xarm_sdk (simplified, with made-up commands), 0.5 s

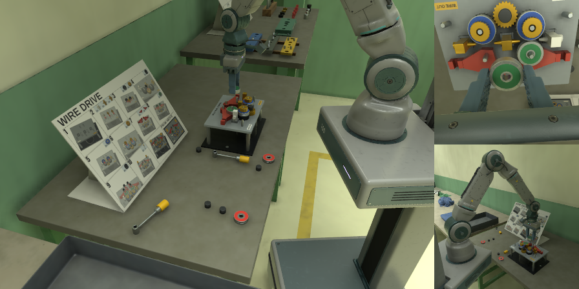R 419 -273 182, -1 0 -100, 33 95 0, 38. Base. Camera 512 746 677, -3 -81 -58, -100 4 -1
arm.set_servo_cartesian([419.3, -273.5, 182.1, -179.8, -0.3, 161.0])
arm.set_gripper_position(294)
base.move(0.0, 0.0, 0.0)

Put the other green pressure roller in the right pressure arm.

arm.set_servo_cartesian([406.9, -302.6, 151.6, -179.8, -0.3, 160.4])
arm.set_gripper_position(1)
base.move(0.0, -0.1, 0.0)
